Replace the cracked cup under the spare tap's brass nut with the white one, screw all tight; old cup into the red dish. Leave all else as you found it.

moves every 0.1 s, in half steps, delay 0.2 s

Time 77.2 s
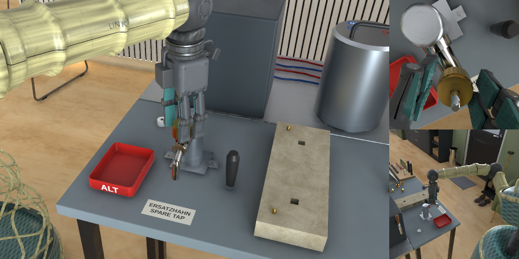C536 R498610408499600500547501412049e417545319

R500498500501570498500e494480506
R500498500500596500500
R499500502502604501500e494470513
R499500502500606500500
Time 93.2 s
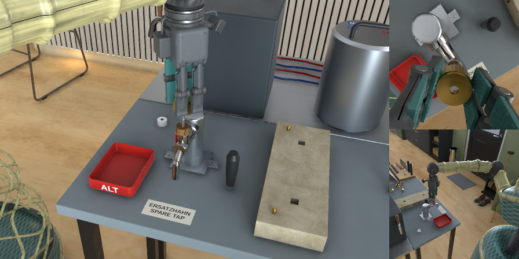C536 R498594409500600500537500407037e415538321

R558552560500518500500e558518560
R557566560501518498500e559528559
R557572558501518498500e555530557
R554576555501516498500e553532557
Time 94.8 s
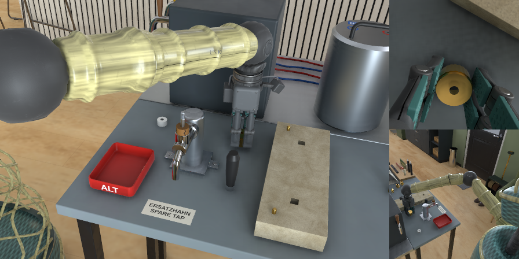C536 R532642443500600500489500401036e448559360

R500500500500500500515
hold
hold
hold
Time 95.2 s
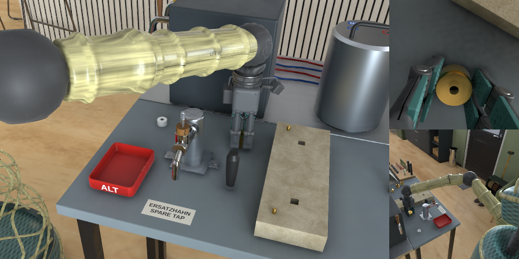C536 R532643443500600500489500401041e448559360

R498496499500500500494
R498472499
R496442499
R485422487e480460483
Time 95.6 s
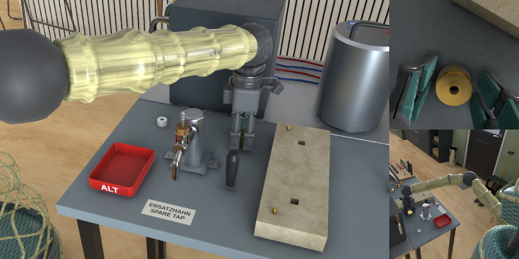C536 R531643443500600500489500401047e448559360

R473414473e471458466
R464414461e464454455
R458416460e460452454
R455418456e458454453
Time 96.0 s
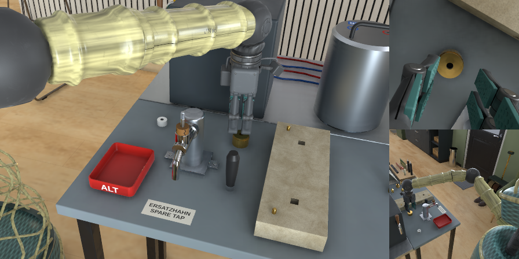C536 R528625439500600500489500401046e441549353

R454420454e455458450
R452422451e453462449
R449424448e451464451
R447428448e447466450
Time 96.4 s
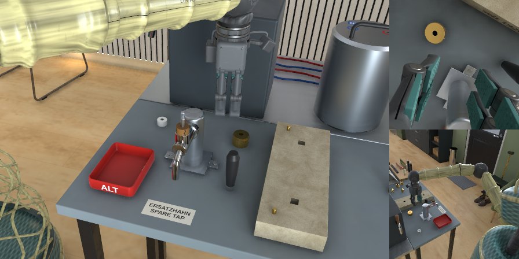C536 R519610431501600500489501401046e434541345

R444432445e445470447
R441446441e444478445
R442466440e445486443
R452506451e459504449
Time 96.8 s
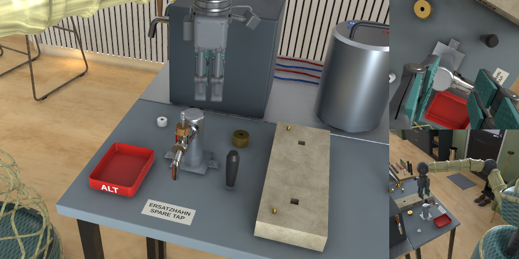C536 R508594419501600501490501401046e423534333

R467546466e477520461
R483578482e497532476
R495582494e509532486
R500564500e512524495
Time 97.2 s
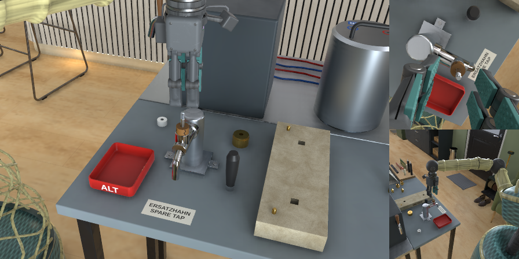C536 R498594409501600500489501401046e413534322

R499544502e509518497
R497520501
hold
hold
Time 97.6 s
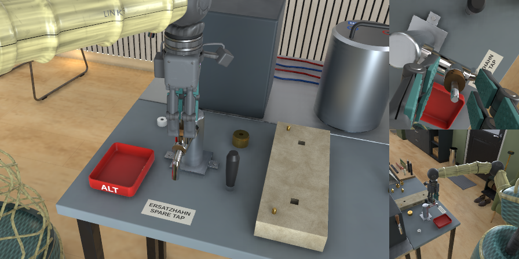C536 R497609408500600500489500401046e415540320

hold
hold
R502500501
R503500499500500500473
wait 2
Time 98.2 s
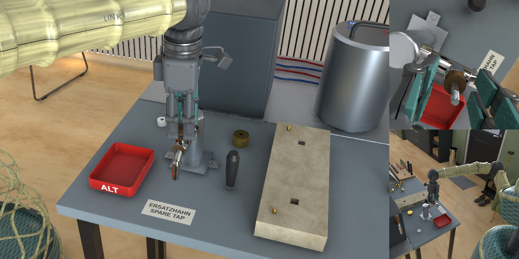C536 R497609408500600500489500401046e415540320

hold
R502494501
R502470501
R500442500
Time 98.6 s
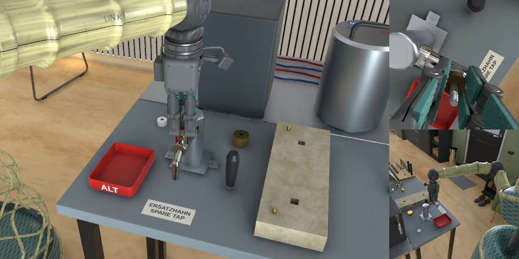C536 R497609408500600500489500401021e415540320

R497418501498500499497e487468508
R491414503e485470508
R470452509500500500500
R445496514
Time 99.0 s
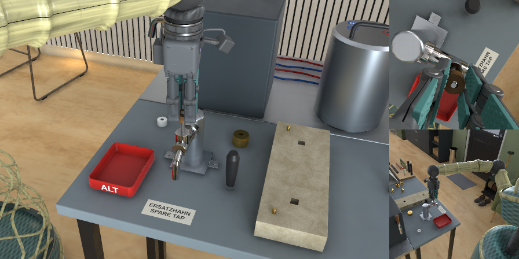C536 R497599408500600500489500401021e413536321

R432542516
R429568519e485516474
R433582519e493526475
R440588517e498528479
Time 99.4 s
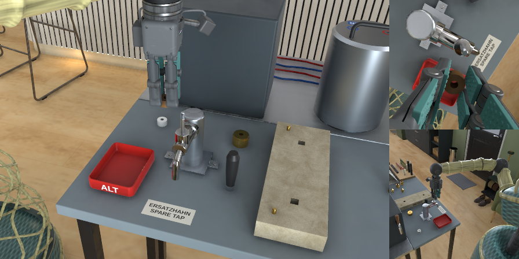C536 R487596410500600500489500401020e409533319

R445594514e502530482
R452596512e506532487
R461598511e512536489
R468598509e517538493
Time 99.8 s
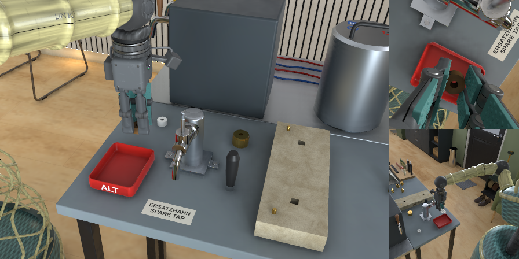C536 R474615414500600500489500401020e408539314

R482584505e516534495
R491566501
R497542501
R499524502
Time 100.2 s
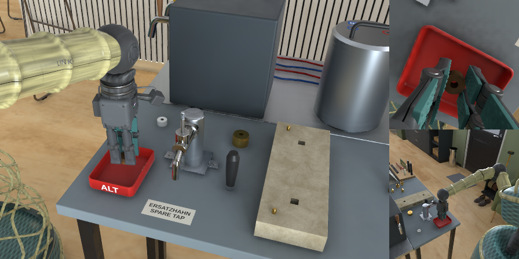C536 R467636415500600500489500401020e411546313

R499510502
hold
hold
R500504500500500500517
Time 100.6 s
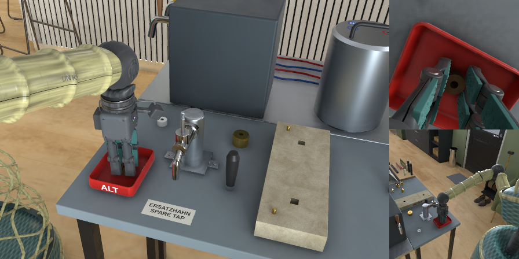C536 R466642415500600500489500401020e413548313

hold
hold
hold
R499494502500500500508
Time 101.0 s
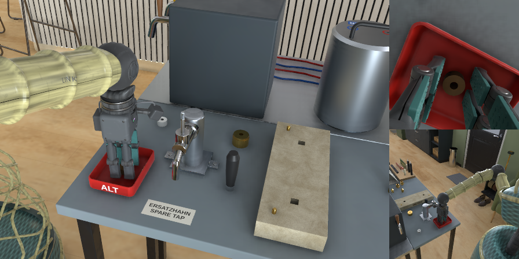C536 R467642415500600500489500401038e413549313

R499474502
R501454503e490484499
R509454519
R515470540
